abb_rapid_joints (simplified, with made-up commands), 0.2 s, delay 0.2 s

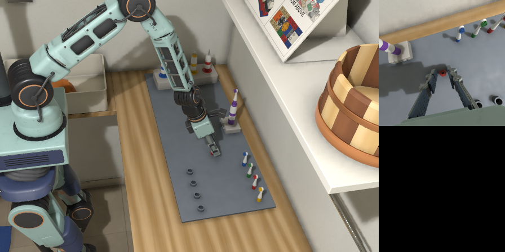R joints -10 50 -9 111 -47 -7 53, 590 20 44, 41 0 -91, 1 -100 0, 32. Torso joints 435. Base. Camera 204 -951 1132, 20 69 -69, 97 -22 6
MoveAbsJ [-10.1,49.9,-9.2,110.9,-47.2,-6.8,53.5], v10, fine, tool0;
g_MoveTo 31.7;
Set_torso [435.2];
Set_base [0.0,0.0,0.0];

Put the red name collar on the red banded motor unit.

MoveAbsJ [-12.0,51.5,-11.5,110.5,-48.9,-8.6,56.5], v50, fine, tool0;
Set_base [-0.2,0.0,0.0];
